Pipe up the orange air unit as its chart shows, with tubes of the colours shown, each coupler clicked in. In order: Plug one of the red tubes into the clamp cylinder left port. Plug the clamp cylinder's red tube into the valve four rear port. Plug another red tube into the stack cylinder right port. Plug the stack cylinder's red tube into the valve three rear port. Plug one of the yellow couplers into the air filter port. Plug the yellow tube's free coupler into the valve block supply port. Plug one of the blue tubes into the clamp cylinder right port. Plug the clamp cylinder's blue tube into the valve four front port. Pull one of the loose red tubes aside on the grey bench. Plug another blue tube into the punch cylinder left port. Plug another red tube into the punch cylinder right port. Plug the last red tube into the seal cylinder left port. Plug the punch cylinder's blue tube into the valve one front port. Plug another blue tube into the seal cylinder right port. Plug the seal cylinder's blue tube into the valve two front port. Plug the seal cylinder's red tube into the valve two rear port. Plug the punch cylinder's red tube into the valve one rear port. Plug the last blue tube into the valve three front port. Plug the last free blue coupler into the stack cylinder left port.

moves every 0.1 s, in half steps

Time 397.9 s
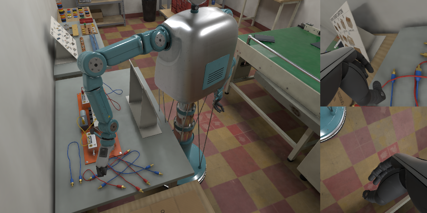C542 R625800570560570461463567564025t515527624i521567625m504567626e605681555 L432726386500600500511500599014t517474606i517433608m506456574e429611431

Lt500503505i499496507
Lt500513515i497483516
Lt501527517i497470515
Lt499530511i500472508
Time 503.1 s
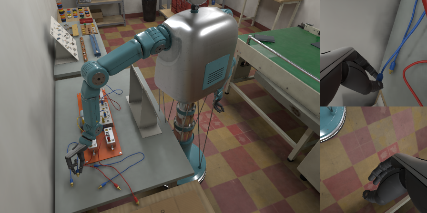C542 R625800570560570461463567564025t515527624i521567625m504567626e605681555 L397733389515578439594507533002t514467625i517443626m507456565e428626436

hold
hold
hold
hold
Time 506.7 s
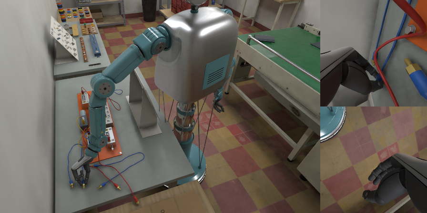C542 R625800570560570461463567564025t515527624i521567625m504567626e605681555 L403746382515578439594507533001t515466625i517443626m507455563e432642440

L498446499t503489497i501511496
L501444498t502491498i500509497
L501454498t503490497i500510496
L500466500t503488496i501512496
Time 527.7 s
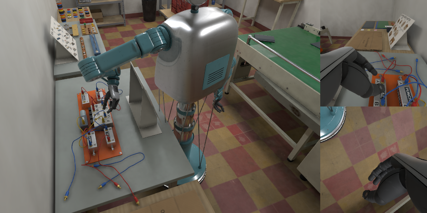C542 R625800570560570461463567564025t515527624i521567625m504567626e605681554 L424700464454577457433501574014t515474625i516433625m507456574e421627448

L493446454512528481500
L491452449510530480500
L489458446510530480500
L491462443509530478500
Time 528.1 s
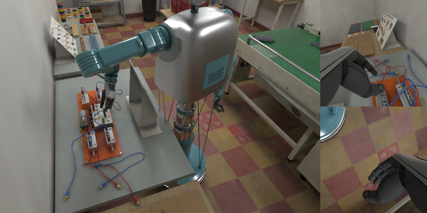C542 R625800570560570461463567564025t515527624i521567625m504567626e605681554 L422690454458587474450502587014t515474625i516433625m507456574e427611433

L490468438507528477500
L489474436507528479500
L487480433507530479500
L487484433505530476500
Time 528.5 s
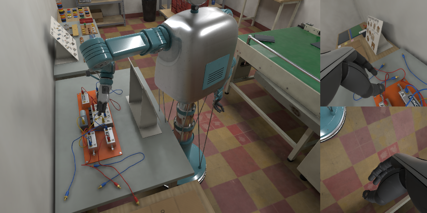C542 R625800570560570461463567564025t515527624i521567625m504567626e605681554 L420685441468594487470504595014t515474625i516433625m507456574e439594423

L487488433503530476500
L485492433503530478500
L485494433501530477500
L487496433499530477500
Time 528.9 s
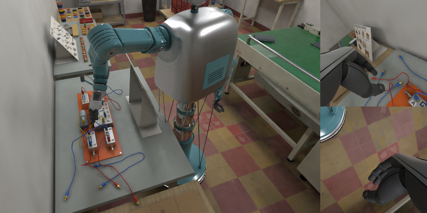C542 R625800570560570461463567564025t515527624i521567625m504567626e605681554 L418683427483598494492505600014t515473625i516433625m507456574e449582419

L487500433499528477500
L487502433497528476500
L485502435496530478500
L486504437494530477500
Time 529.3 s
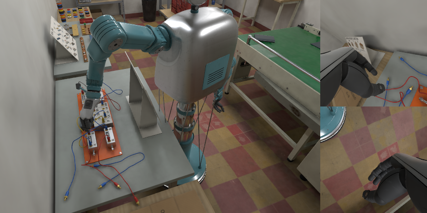C542 R625800570560570461463567564025t515527624i521567625m504567626e605681554 L415683414499600494514506599014t515473625i516433625m507456574e452576420

L487504435493530477500
L487506435492530479500
L486508437492528479500e491504503
L487508440489528480500
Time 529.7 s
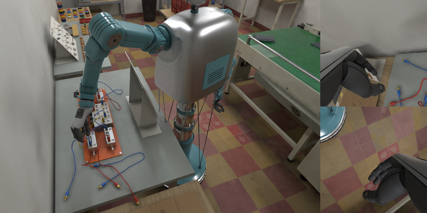C542 R625800570560570461463567564025t515527624i521567625m504567626e605681555 L413685400513598488536507593014t515473625i516433625m507456574e450575422

L490506451490522484500
L494504467493516489500
L497502482
hold
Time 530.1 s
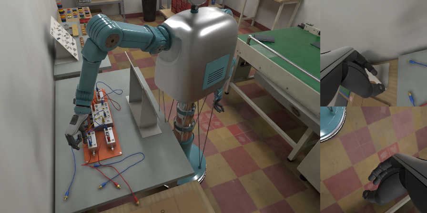C542 R625800570560570461463567564025t515527624i521567625m504567626e605681555 L412686392520596481548508588014t515473625i516433625m507456574e448576423

L500500500500500500500
hold
hold
B497500496
B490502483
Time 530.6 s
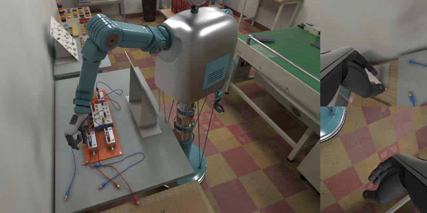C542 R626800568559570460464567564025t515527624i521567625m504567626e605681554 L411686393519596480549508587014t515473625i516433625m507456574e448576423

B479504466
B469506450
B463507441
B462508438
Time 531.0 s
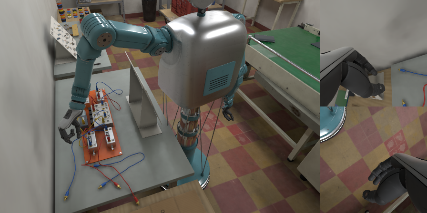C542 R640800541552570451474567569025t515527624i521567625m504567626e616681534 L401685401516596478561508578014t515473625i516433625m507456574e442576425

B464508441
B469506449
B478504463
B489502481
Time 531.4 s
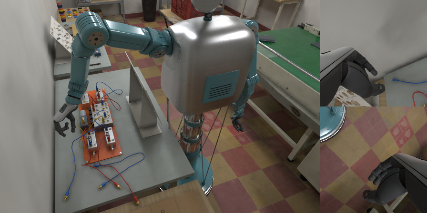C542 R649800516545570445484567572025t515527624i521567625m504567626e625681509 L393686410513596476572508569014t515474625i516433625m507456574e436576429

hold
hold
hold
hold
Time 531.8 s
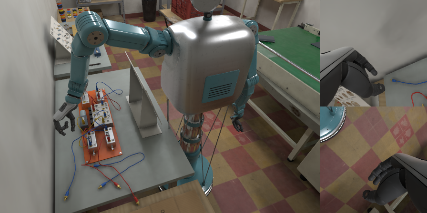C542 R649800516545570445484567572025t515527624i521567625m504567626e625681508 L392686411513596476572508569014t515473625i516433625m507456574e436576429

hold
hold
hold
hold
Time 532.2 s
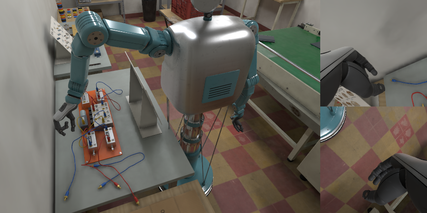C542 R649800516545570445484567572025t515527624i521567625m504567626e625681508 L392686410513596476572508569014t515473625i516433625m507456574e436576429

hold
R500506500e500506500 L500506500e490500518
R500520500e500520500 L500518500e478506544
R500534500e500534500 L500534502e474520556
